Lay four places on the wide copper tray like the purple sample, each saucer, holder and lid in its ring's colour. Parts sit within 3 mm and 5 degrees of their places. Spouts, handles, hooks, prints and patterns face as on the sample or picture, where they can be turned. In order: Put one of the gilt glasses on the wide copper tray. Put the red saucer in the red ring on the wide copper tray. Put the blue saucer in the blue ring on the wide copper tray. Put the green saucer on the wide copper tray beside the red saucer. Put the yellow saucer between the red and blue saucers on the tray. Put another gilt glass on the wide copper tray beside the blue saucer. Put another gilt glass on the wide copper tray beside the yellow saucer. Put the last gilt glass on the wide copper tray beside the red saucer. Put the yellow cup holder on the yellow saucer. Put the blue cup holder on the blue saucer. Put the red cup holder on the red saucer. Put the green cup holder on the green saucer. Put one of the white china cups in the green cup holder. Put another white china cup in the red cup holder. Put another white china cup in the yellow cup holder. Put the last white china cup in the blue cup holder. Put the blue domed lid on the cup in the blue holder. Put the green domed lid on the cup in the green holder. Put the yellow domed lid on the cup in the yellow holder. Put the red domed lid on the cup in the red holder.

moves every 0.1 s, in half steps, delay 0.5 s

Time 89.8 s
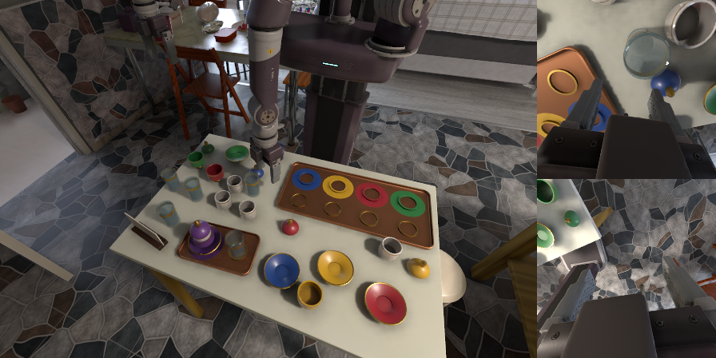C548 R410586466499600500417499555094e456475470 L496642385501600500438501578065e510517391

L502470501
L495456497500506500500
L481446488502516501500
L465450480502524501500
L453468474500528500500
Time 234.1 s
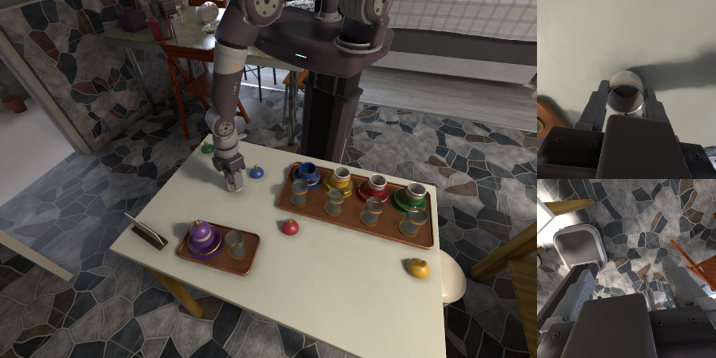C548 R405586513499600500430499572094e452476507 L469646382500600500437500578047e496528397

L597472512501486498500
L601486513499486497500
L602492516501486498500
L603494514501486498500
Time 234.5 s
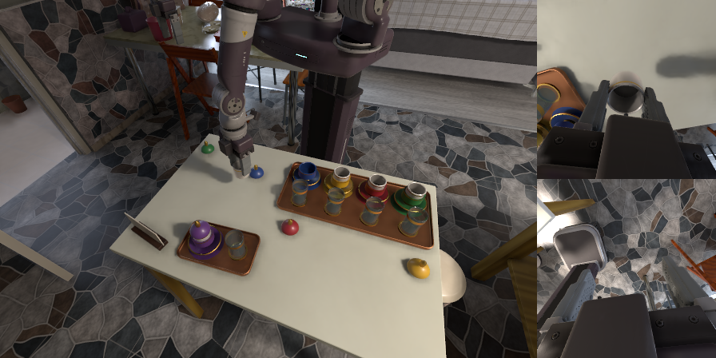C548 R405586513499600500430499572094e452476507 L478631383499600500431500573047e501512398

L601496513501486498500
L598500514500486500500
L589502514500488500500
L568506512501490498500e532506473
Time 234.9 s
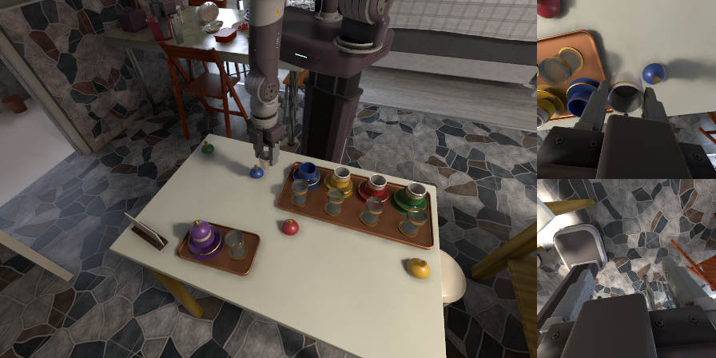C548 R405586513499600500430499572094e452476507 L499626386499600500424500564047e511502397

L547510508501492498500e518512478
L527508505e509510487
Le504504497
hold
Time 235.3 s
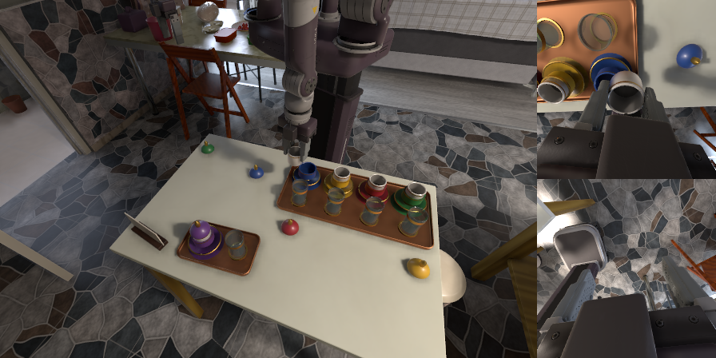C548 R405586513499600500430499572094e452476507 L520626389499600500417499556047e522499392

hold
L502514501
L501530503
L499532502
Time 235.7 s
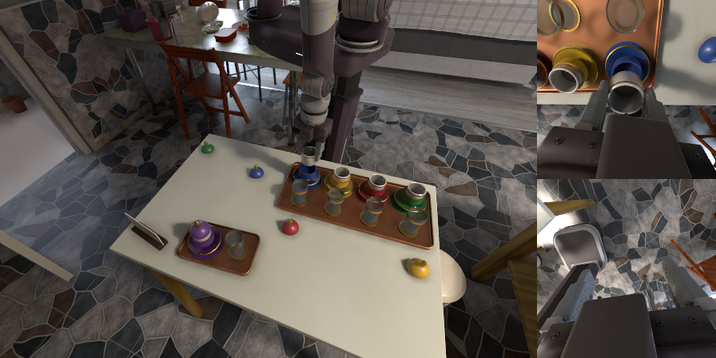C548 R405586513499600500430499572094e452476507 L528628390500600500415500552047e527501387

L502528501
L503528499
L503530499
L502528501
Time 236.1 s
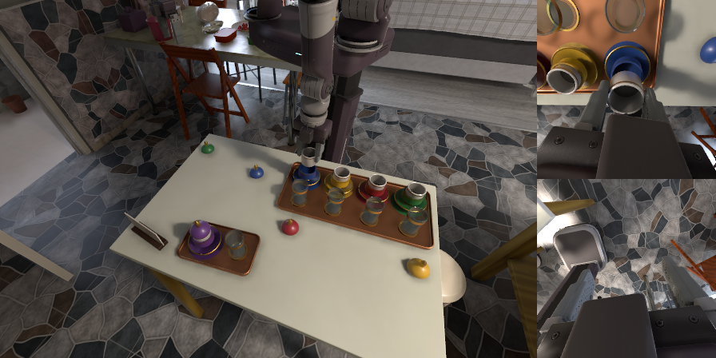C548 R405586513499600500430499572094e452476507 L528630390500600501415500553047e526502387

L502522501
L502512501
hold
hold
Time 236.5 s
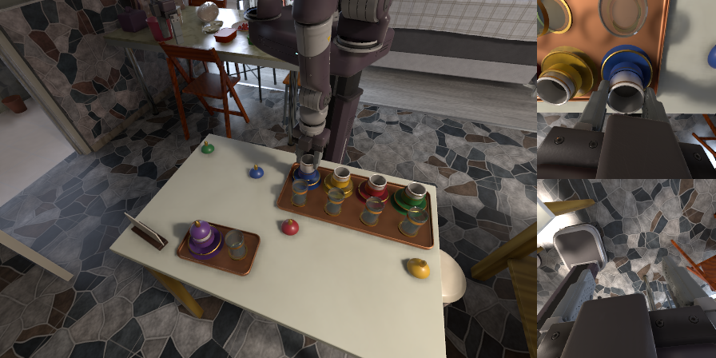C548 R405586513499600500430499572094e452476507 L528636390500600501415500553047e524510385

hold
L502498501500500500519
hold
hold
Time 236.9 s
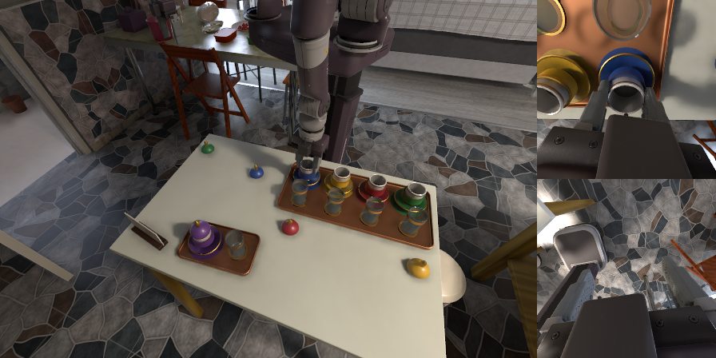C548 R405586513499600500430499572094e452476507 L528641390500600500415500553047e523515383

hold
hold
hold
L503480499
L497462501500502500500
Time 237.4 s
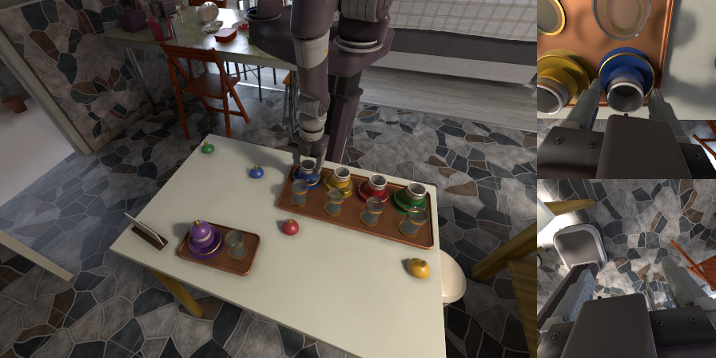C548 R405586513499600500430499572094e452476507 L528641390500600500415500553066e523515383

L470462507500512500500
L437470513500520500500
L417482514500524500500
L408492513500526500500
L407498515502528501500
Re500498500 L407498515501528503500e465506547
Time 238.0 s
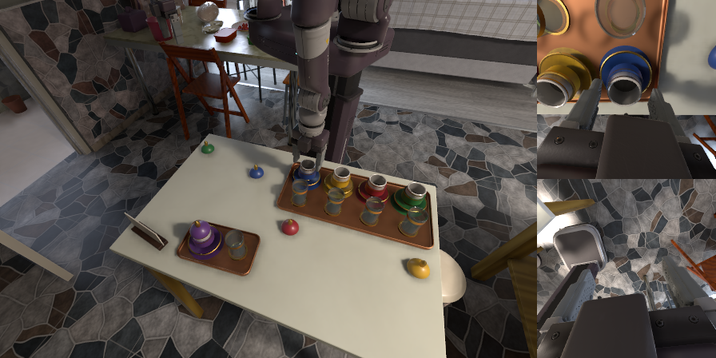C548 R405586513499600500430499572094e452476507 L527636390500600500416500554066e524511385

Re500498500 L412502514501526503500e474512543
L421506514500524500500e469516534
Re500500500 L440512512500518500500e473522522
L463518506501512503500
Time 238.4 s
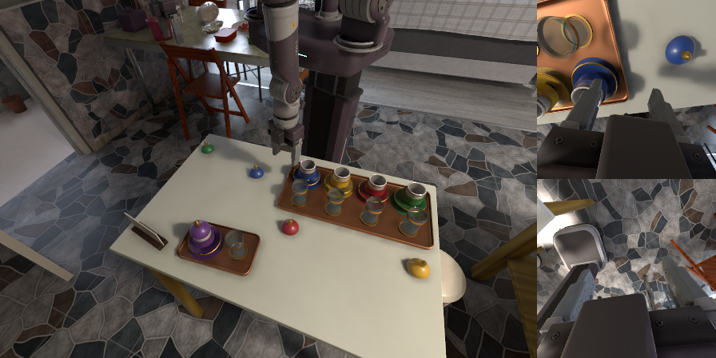C548 R405586513499600500430499572094e452476507 L508633394501600500427501569066e513506395

L485514503501508503500
hold
hold
hold
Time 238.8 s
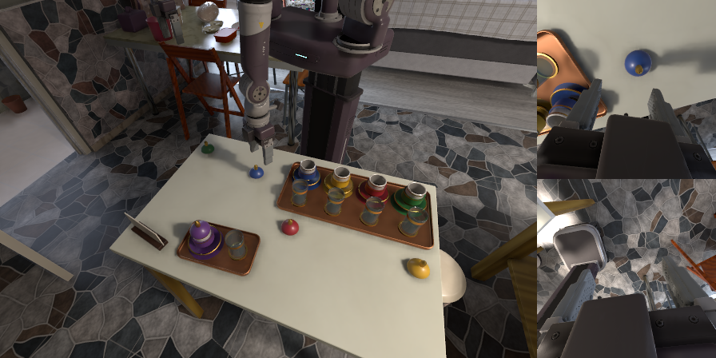C548 R405586513499600500430499572094e452476507 L489634397501600500441501581066e505509404

L501522503500500500471
L498544504
L499548502
L502540501
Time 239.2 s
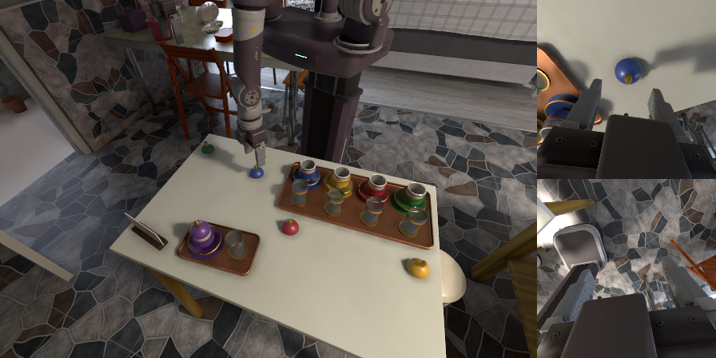C548 R405586513499600500430499572094e452476507 L486636398500600500445500584066e502512406

L504530500
L504522500
hold
L502502501
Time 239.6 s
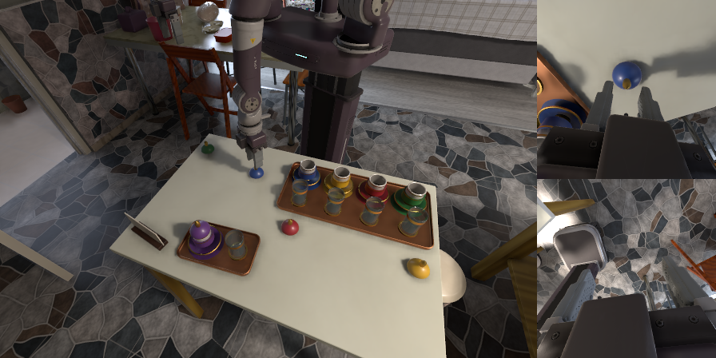C548 R405586513499600500430499572094e452476507 L485642398501600500445500584037e501517405

hold
hold
L503498499499500502470
hold
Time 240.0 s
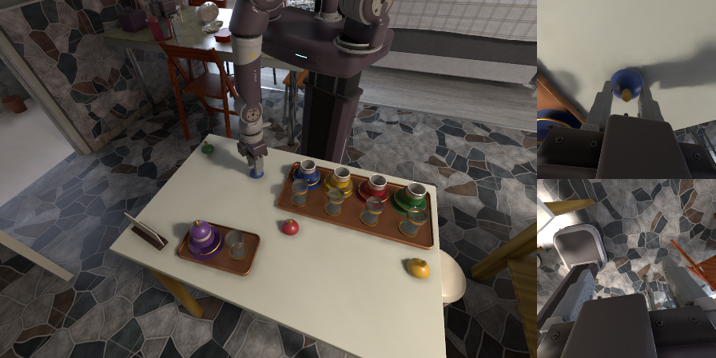C548 R405586513499600500430499572094e452476507 L485649398501600500445500584037e499524405

hold
hold
hold
hold
L503476499500496500500
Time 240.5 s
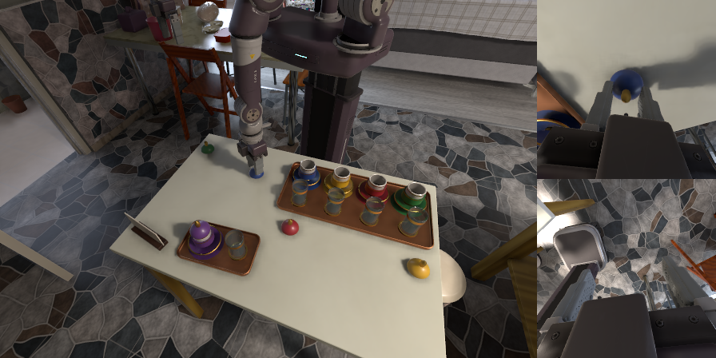C548 R405586513499600500430499572094e452476507 L485649398500600500445500584037e499524405

L507448499500492500500
L520424497500486500500
L539412495501480498500
L564418490501476498500
L585434483501474498500
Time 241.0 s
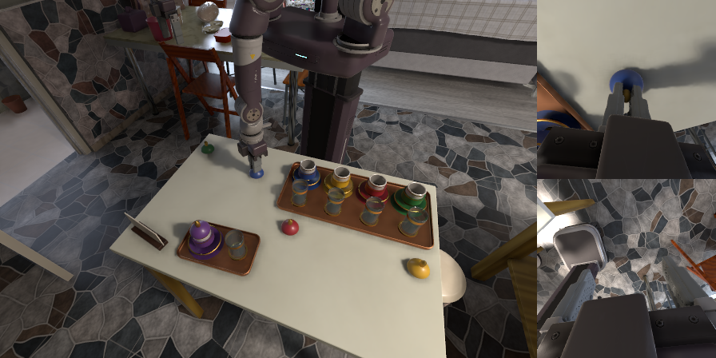C548 R405586513499600500430499572094e452476507 L485649398500600500445500583012e499524405

L601456482501474498500
L607472480501476498500
L608482481500476500500
Re500498500 L603488483500478500500e558486453
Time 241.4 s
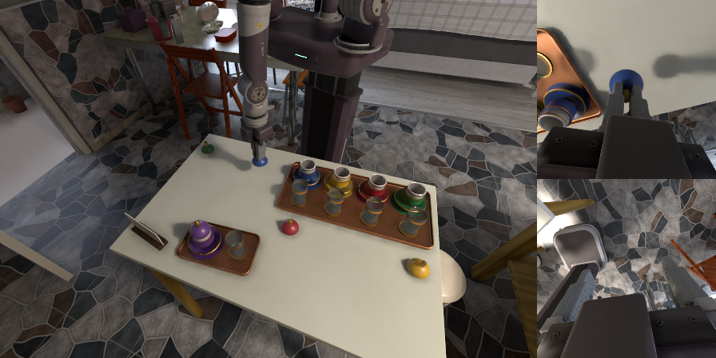C548 R405586513499600500430499572094e452476507 L491632397500600500435500576012e504509405

L581498487501482498500
L556504491501486498500
L529504497
hold
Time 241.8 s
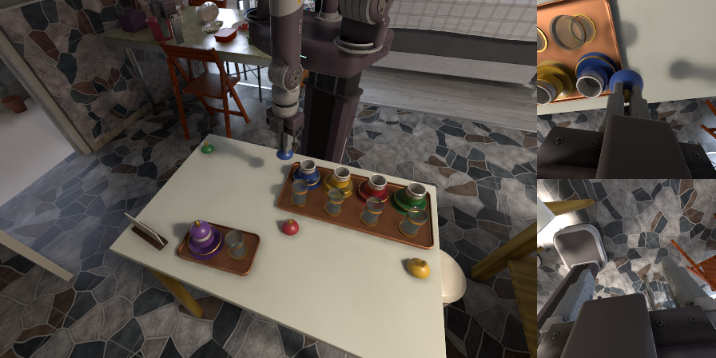C548 R405586513499600500430499572094e452476507 L513623393500600500422500563012e518498400

L502500501
hold
hold
hold
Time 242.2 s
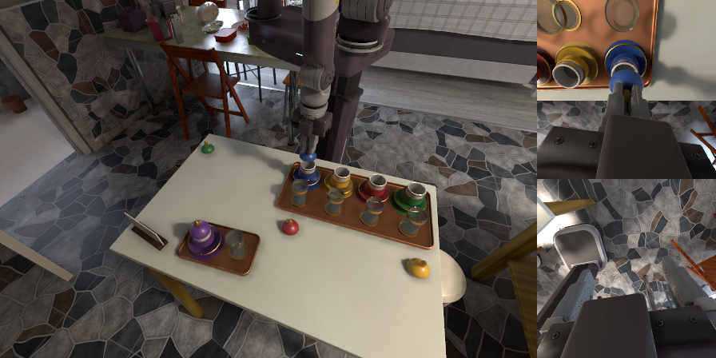C548 R405586513499600500430499572094e452476507 L528623390500600501415499553012e528496391

L503514499
L502530501
L502530501
L502524501
L502520501
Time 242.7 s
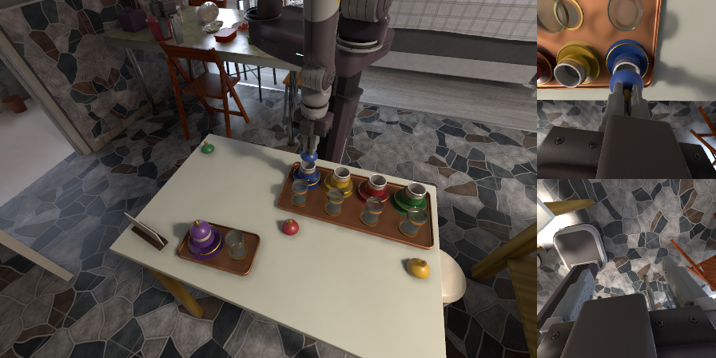C548 R405586513499600500430499572094e452476507 L528623390500600500415500553012e529497391

L503514499
L503506499
hold
L502500501
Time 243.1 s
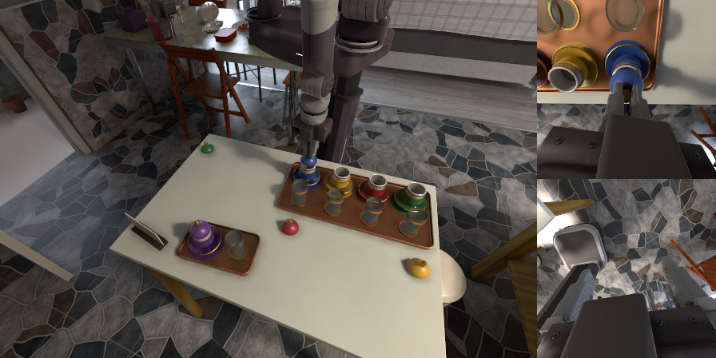C548 R405586513499600500430499572094e452476507 L528628390500600501415500553012e527502388

hold
L502498501500500500524
hold
hold
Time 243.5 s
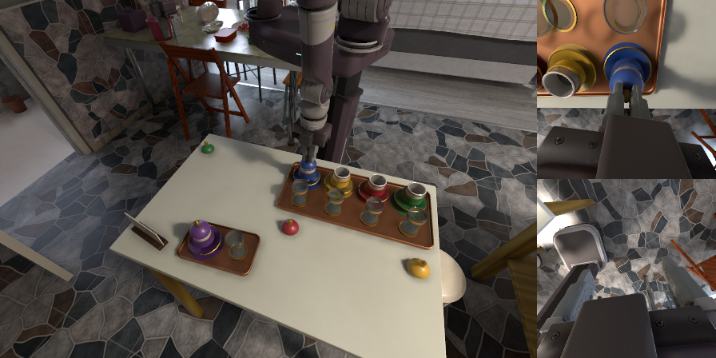C548 R405586513499600500430499572094e452476507 L528632390500600501415500553012e526505387

hold
hold
hold
L500476500
L494456504499502502500
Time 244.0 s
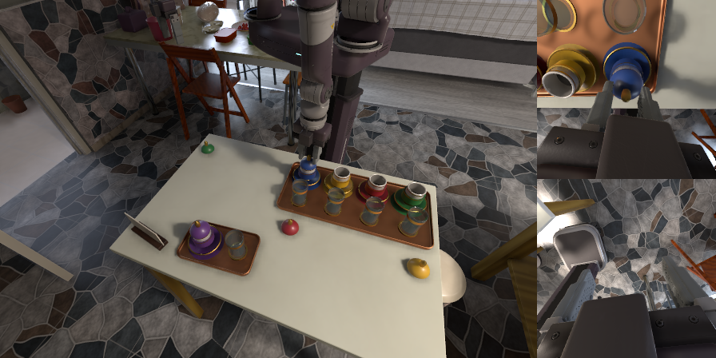C548 R405586513499600500430499572094e452476507 L528632390500600500415500553036e526505387

L463462519500512500500
L428478535500522500500
L408494543500526500500
Re500502500 L401506544500528500500e425508554
Re500504500 L401510544502528501500e422512548
Re500504500 L408510540502526501500e421512540
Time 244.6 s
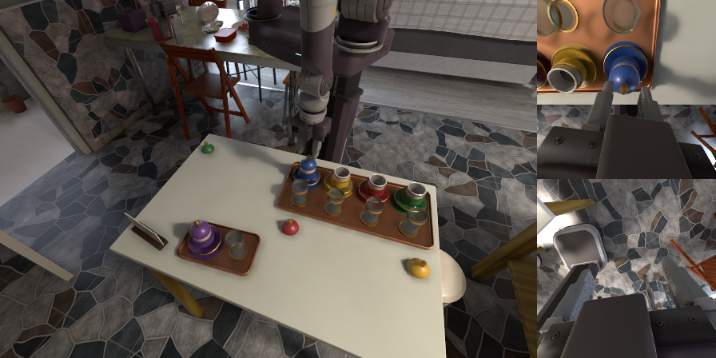C548 R405586513499600500430499572094e452476507 L527627390500600500415500553036e527500389

L427508532500522500500
L446508526500516500500
L455506522501514503500
L455504522501514503500
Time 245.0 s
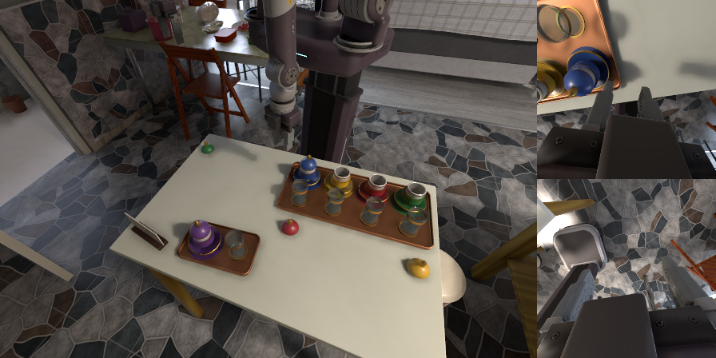C548 R405586513499600500430499572094e452476507 L508625399500600500426500568036e513498402

L453504521499512502500
L451506522500514500500
L450506524502514501500
L446504526502514501500
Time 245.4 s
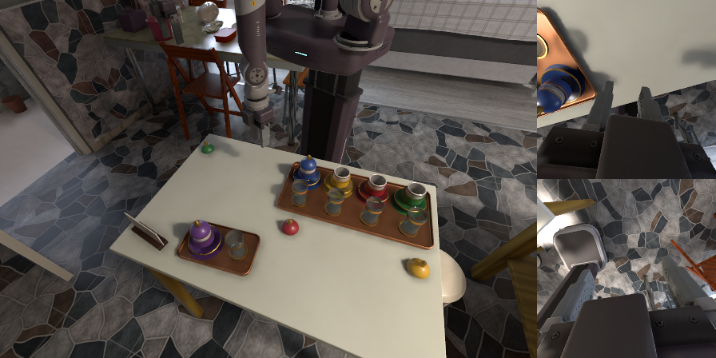C548 R405586513499600500430499571094e452476507 L489627407501600500439501580036e501501411

L429506533501520503500
L412508540501524503500
L403510545500526500500
L401510544500528500500
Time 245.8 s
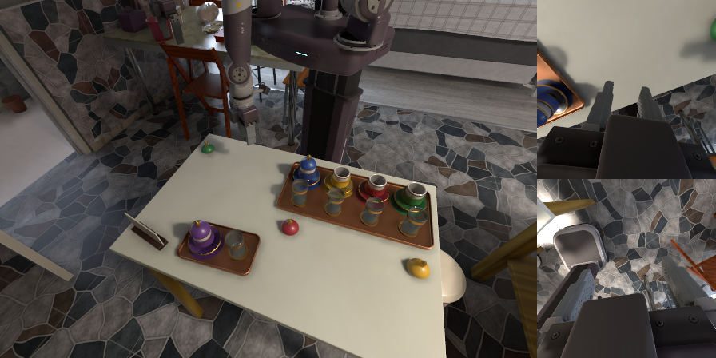C548 R405586513499600500430499572094e452476507 L478628412501600500448501585036e496503416

L404512543501528503500
L412516540501524503500
L434522529501520503500
L460524518501514503500
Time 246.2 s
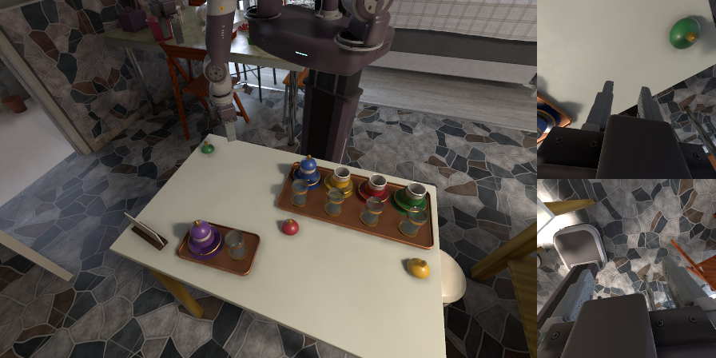C548 R405586513499600500430499572094e452476507 L464630419500600500460500592036e491509423

L482516509
L496504503501502503500
hold
L503498499500500500500
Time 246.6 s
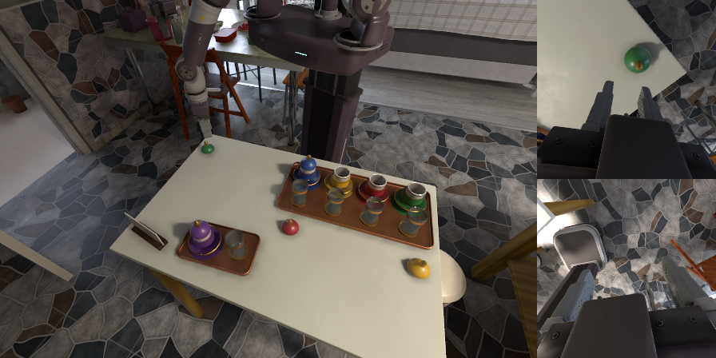C548 R405586513499600500430499572094e452476507 L441633429501600500481500598036e485520430

hold
hold
L502522501
L501544503
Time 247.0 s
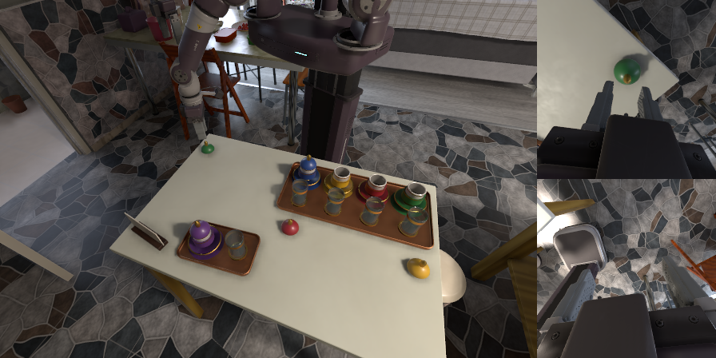C548 R405586513499600500430499572094e452476507 L437636431500600500486500599036e483527432

L501546503
L502538501
L504530500
L504522500
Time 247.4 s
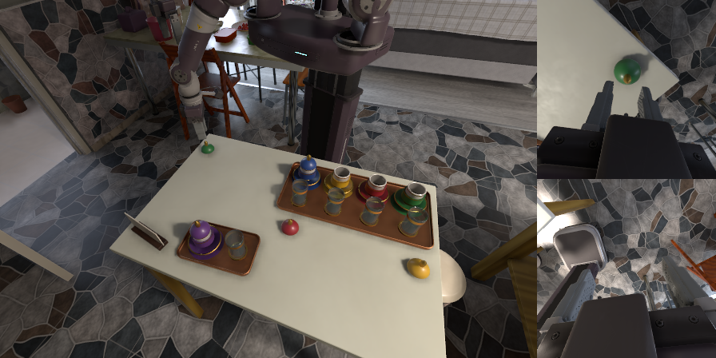C548 R405586513499600500430499572094e452476507 L437637431500600500485500599036e483527432

L503510499
hold
hold
hold
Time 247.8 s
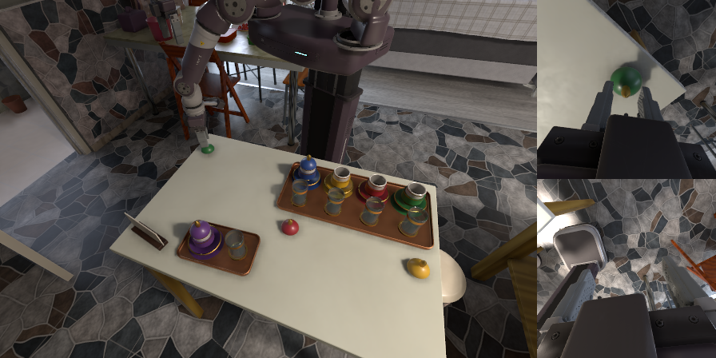C548 R405586513499600500430499572094e452476507 L436647431501600500485500599036e482537432

L502498501500500500471
hold
hold
hold
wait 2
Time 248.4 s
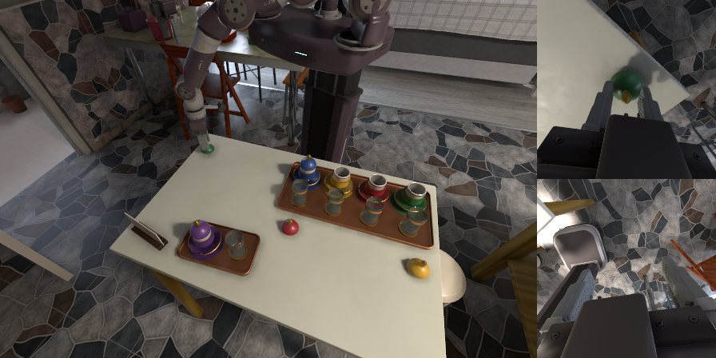C548 R405586513499600500430499572094e452476507 L436649431500600500485500599036e482540432

hold
hold
hold
hold
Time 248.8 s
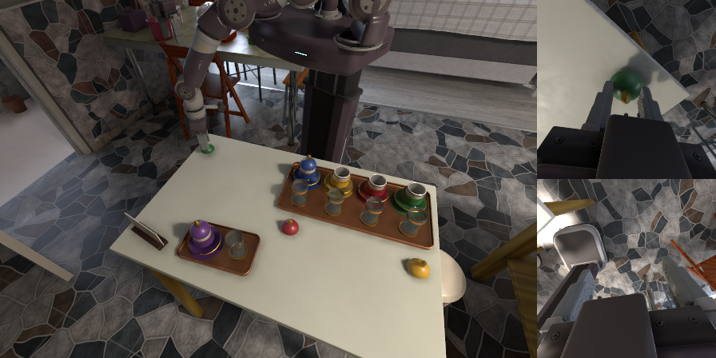C548 R405586513499600500430499572094e452476507 L436649431501600500485500599029e482540432

L505476498500496500500
L507450495500490500500
L517426484500480500500
L533416470500472500500
L553426453500468500500
L568444438499468497500
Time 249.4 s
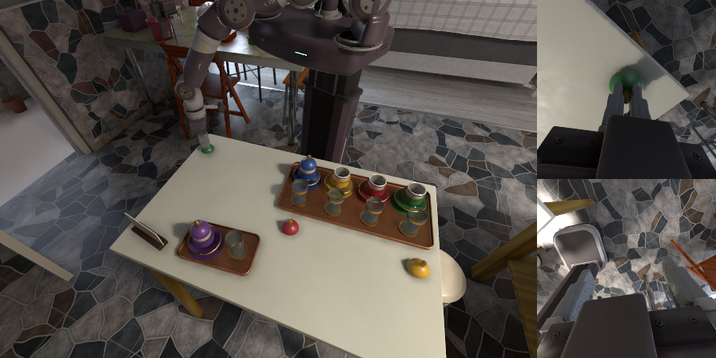C548 R405586513499600500430499572094e452476507 L437649431501600500485500599012e482540432

L577464429499468497500
L579480424499466497500
L582488423498466499500
L582492423500468500500
